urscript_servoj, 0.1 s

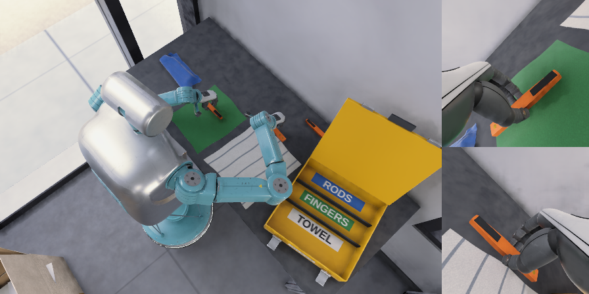R joints 78 47 -80 107 39 -77 70, 565 -226 77, 0 -4 -100, 99 -13 0, 17, tips 15 30 124, 20 62 125, 4 61 126. L joints 31 16 -42 124 2 -99 40, 454 82 45, 3 0 -100, -99 11 -3, 17, tips 16 -28 124, 21 -60 125, 4 -60 126. Torso joints 263. Base. Camera -9 -535 1339, 24 30 -92, 71 -70 -4
servoj([1.3660, 0.8254, -1.3886, 1.8681, 0.6886, -1.3395, 1.2197]) # right
rq_move(210) # right
set_thumb([0.015, 0.030, 0.124]) # right
set_index([0.020, 0.062, 0.125]) # right
set_middle([0.004, 0.061, 0.126]) # right
servoj([0.5397, 0.2724, -0.7412, 2.1671, 0.0361, -1.7236, 0.6979]) # left
rq_move(211) # left
set_thumb([0.016, -0.028, 0.124]) # left
set_index([0.021, -0.060, 0.125]) # left
set_middle([0.004, -0.060, 0.126]) # left
set_torso([0.263])
set_base([0.000, 0.000, 0.0000])

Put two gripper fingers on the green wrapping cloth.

servoj([1.3543, 0.8197, -1.3897, 1.9319, 0.6714, -1.3898, 1.2674]) # right
rq_move(249) # right
set_thumb([0.015, 0.045, 0.120]) # right
set_index([0.020, 0.053, 0.122]) # right
set_middle([0.004, 0.055, 0.123]) # right
servoj([0.4893, 0.2649, -0.7909, 2.1738, -0.0248, -1.7023, 0.7280]) # left
rq_move(249) # left
set_thumb([0.018, -0.045, 0.119]) # left
set_index([0.020, -0.049, 0.122]) # left
set_middle([0.004, -0.053, 0.123]) # left
